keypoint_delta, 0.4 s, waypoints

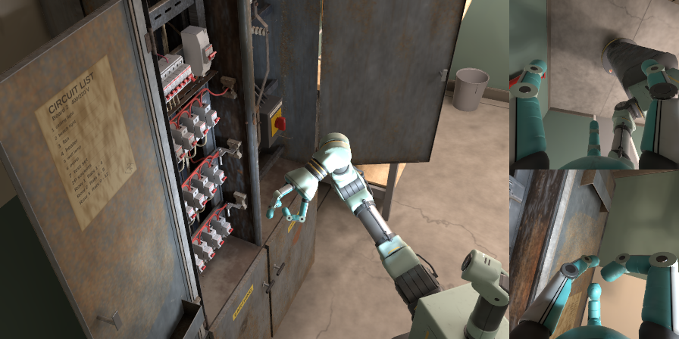R -2 953 938, -73 51 -45, 41 -20 -89, 9, tips 0 0 147, 17 9 108, -16 10 108. L 178 931 334, 0 100 0, -30 0 95, 142, tips 0 82 147, 71 -41 147, -71 -41 147. Camera 2320, -3 65 76, 100 5 0

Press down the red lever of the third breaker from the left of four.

R464475617456440568439447571t500500499i500500500m500500500 L500500500500500499500500499
